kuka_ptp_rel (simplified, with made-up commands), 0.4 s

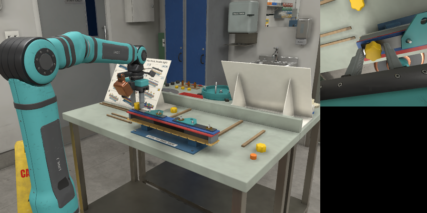R joints -3 -8 108 0 80 -161, 574 24 109, 0 0 -100, -28 -96 0, 44. Base. Camera -461 -635 477, 85 44 -30, 46 -89 -3

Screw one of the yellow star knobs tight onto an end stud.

PTP_REL {A1 0.05, A2 0.01, A3 0.00, A4 -0.05, A5 0.13, A6 -0.43}
GRIP(0.2)
